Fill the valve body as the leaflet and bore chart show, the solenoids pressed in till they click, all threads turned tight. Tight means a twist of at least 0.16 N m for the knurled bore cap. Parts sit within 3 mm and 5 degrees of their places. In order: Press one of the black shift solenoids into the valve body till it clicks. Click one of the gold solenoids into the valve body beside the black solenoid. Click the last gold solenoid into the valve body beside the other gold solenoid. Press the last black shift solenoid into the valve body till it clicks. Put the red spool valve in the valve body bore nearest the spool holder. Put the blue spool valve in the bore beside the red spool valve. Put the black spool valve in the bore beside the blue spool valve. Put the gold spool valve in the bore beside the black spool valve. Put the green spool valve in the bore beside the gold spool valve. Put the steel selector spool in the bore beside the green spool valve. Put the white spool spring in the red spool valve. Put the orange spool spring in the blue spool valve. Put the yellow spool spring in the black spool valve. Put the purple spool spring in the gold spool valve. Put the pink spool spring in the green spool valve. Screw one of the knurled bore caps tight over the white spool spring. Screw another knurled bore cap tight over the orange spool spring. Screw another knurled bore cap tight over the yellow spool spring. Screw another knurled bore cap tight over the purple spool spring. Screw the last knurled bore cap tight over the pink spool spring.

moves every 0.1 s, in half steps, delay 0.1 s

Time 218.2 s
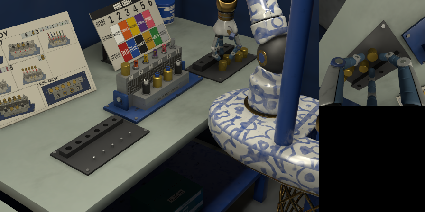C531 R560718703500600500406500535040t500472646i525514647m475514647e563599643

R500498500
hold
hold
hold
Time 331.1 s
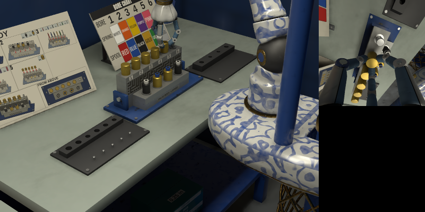C531 R503693677499600499566500425023t500481646i518510646m484509646e562593634

R500500500500586500500
R500498500500604500500
R500498500500606500500
R500498500500606502500
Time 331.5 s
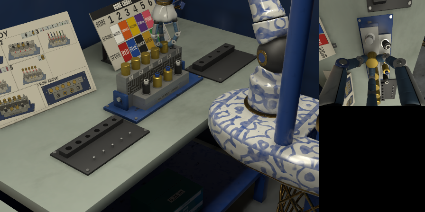C531 R503693677499600500508500400023t500480646i518509646m484510646e559592631

R500498500500606502500
R500498498500606500500
R498498498500606500500
R498498498500606500500
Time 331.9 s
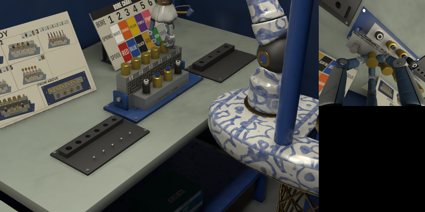C531 R503693677499600501432500426023t500480646i518509646m484509646e556591628

R498498498500606500500
R498498498500606500500
R498498498500606502500
R498498498500606502500
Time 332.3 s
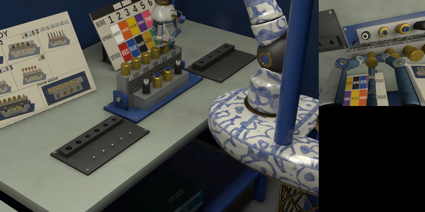C531 R503693678500600501400500499023t500480646i518509646m484509646e553591625

R498498498500606500500
R498498498500606500500
R498498498500606502500
R496498498500608502500m524486485
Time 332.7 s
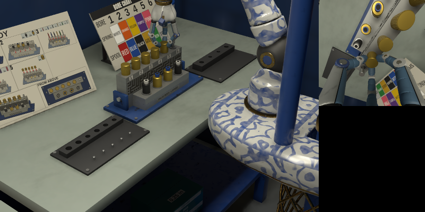C531 R503693678501600500430500572023t500480646i517509646m483509646e550592622

R496498498500608500500
R496498498500606500500e478504482
R496498498500606502500
R496498498500606502500
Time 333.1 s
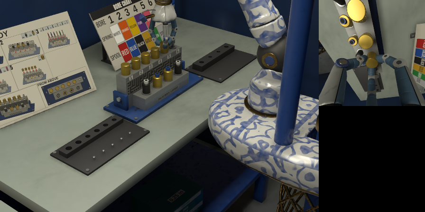C531 R503693677501600500506500600023t500480646i517510646m483509646e546593619

R496498498500606500500i476484484m525486484
R496498498500606500500
R496498498500606502500
R496498498500606502500
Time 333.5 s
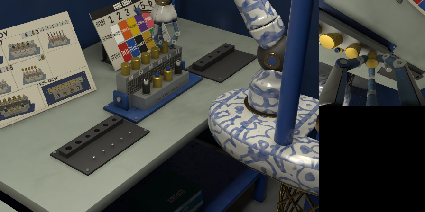C531 R503693677501600499577500564023t500481646i517510646m483510646e542594616

R496498498500606500500
R496498500500606500500
R496498498500606502500
R496498498500606502500
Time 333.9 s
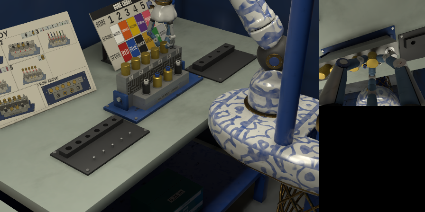C531 R503693677500600499600500498023t500481646i518510646m483510646e539595614

R496498498498606500500
R496498498498606500500e472516478
R498498498500598500500i473485483m522484485e468520474
R498498498500560500500
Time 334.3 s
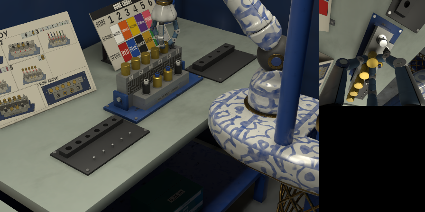C531 R503693677499600499559500419023t500481646i519509646m485510646e532599608

R498498498500520500500
hold
hold
R498494498t500510495i485492493m511492494e494504494
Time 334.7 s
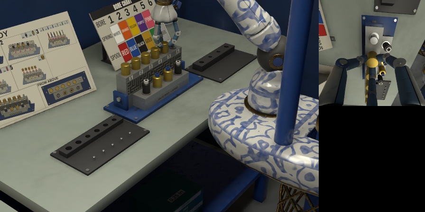C531 R503693678499600500544500410023t500481646i519509646m485510646e531599607

R498492498500496502500t500501500i499500500m501500500e490506490
R498488498500474502500t500499500i501500500m499501500e496502494
R500486500500446500500t500499500i500500499
R500486500500418498500t500498500i500500499m498501500
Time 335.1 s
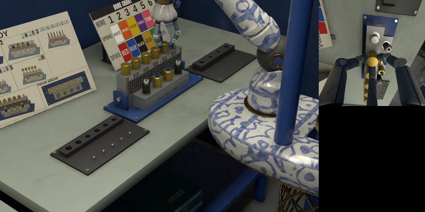C531 R503692677499600500556500417028t500479647i522511648m484511646e531600606

R500488500500396500500t500498500i501500499m497501500
R502494500500384500500t500498500m496502500e536478526
R502498502502384500500t500498500i501501500m496502500
R500498502502384500500t500498500i500502500
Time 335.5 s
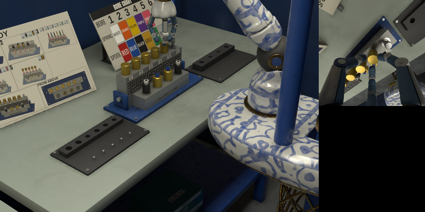C531 R503690677500600499596500471031t500477646i522511647m481512646e536596610

R500500500500386500500t500498500
R502500500500386500500m499500500
R502498500500386500500m499500500
R500500500500384500500
